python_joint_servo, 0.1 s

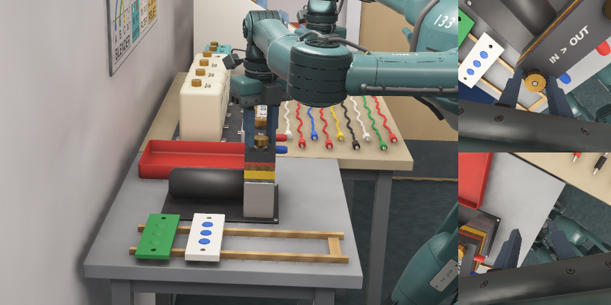R joints 107 68 -94 136 -77 94 121, 308 -237 203, 0 0 -100, -80 -60 0, 42. L joints 93 19 -89 97 -87 91 20, 429 21 163, 0 0 -100, -85 -52 0, 36. Torso joints 394. Base. Camera 432 1359 626, 4 -94 -35, -100 -5 1
right.servo_j([1.870, 1.182, -1.637, 2.375, -1.340, 1.633, 2.119])
right.gripper.move(0.042)
left.servo_j([1.621, 0.331, -1.561, 1.699, -1.519, 1.588, 0.344])
left.gripper.move(0.036)
torso.move(0.394)
base.move(0.000, 0.000, 0.000)

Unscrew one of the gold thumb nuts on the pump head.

left.servo_j([1.613, 0.332, -1.552, 1.703, -1.529, 1.594, -0.133])
